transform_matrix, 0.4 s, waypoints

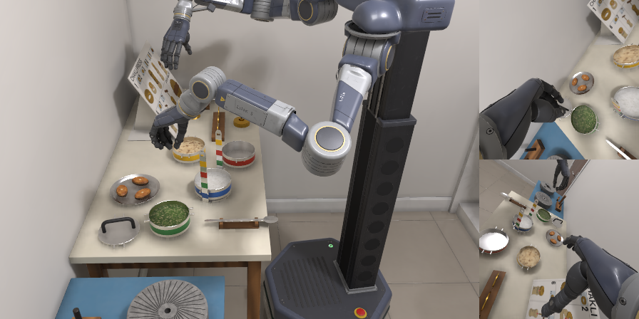R 525 -318 322, 0 1 -100, 42 91 0, 96, tips 13 -27 114, 21 121 114, 4 122 116, -13 122 113, -28 116 93. L 565 168 279, 3 -3 -100, -82 58 -5, 4, tips 15 -43 125, 21 -67 125, 4 -57 125, -12 -73 122, -27 -73 109. Base. Camera 531 1156 883, -12 -82 -56, -99 14 -1
right matrix: -0.908 0.420 -0.003 0.525 0.420 0.908 0.006 -0.318 0.005 0.004 -1.000 0.322; gripper: 0.096; thumb: 0.013 -0.027 0.114; index: 0.021 0.121 0.114; middle: 0.004 0.122 0.116; ring: -0.013 0.122 0.113; little: -0.028 0.116 0.093
left matrix: -0.578 -0.816 0.034 0.565 -0.816 0.577 -0.031 0.168 0.005 -0.045 -0.999 0.279; gripper: 0.004; thumb: 0.015 -0.043 0.125; index: 0.021 -0.067 0.125; middle: 0.004 -0.057 0.125; ring: -0.012 -0.073 0.122; little: -0.027 -0.073 0.109
base: 0.000 0.000 0.000

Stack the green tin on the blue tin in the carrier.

right matrix: -0.907 0.422 -0.005 0.525 0.422 0.907 0.006 -0.318 0.007 0.004 -1.000 0.322; thumb: 0.015 -0.028 0.114; index: 0.022 0.121 0.115; little: -0.028 0.118 0.091
left matrix: -0.592 -0.805 0.032 0.567 -0.806 0.591 -0.031 0.167 0.006 -0.044 -0.999 0.272; gripper: 0.030; thumb: 0.015 -0.021 0.125; index: 0.021 -0.072 0.125; middle: 0.004 -0.071 0.126; little: -0.027 -0.075 0.109
